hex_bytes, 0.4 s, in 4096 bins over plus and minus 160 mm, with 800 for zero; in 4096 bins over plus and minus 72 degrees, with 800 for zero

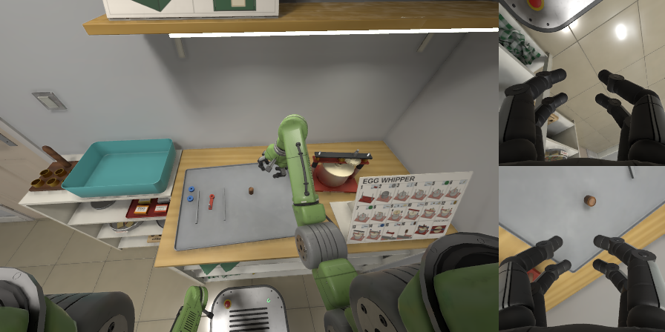R 87 560 452, -15 96 22, -84 -24 48, 39, tips 18 -32 146, 18 23 145, -18 23 145, -18 -24 145. L -261 1075 4, -23 97 -11, -45 -21 -87, 40, tips 18 28 147, 18 -28 147, -18 -28 147, -18 28 147. Base. Camera 1620, 0 77 64, 100 0 0

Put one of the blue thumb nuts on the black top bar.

AC1C4B97276F78B519ACA80080280F80084381280084A80C8007B68117FD802803800800800AFA800800800800800800800800800800800800800800800
